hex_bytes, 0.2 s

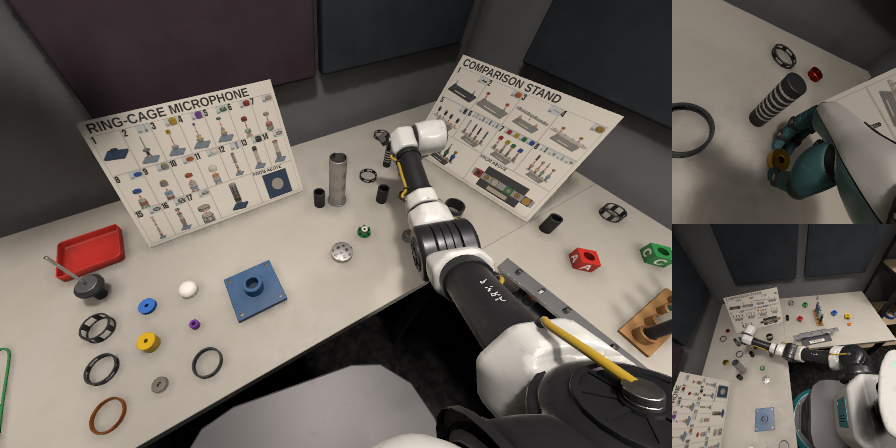R 220 580 671, 0 100 1, 8 -1 100, 20, tips 15 28 125, 24 62 126, 6 64 125, -10 40 64, -21 39 58. Base. Head -18 48. Camera 596, 1 79 62, 100 -2 0

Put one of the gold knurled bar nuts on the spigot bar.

7F87FA7CB800800800F218008008007F97EB7F98017F37FD8018007DF8067FF7EC800800800800800
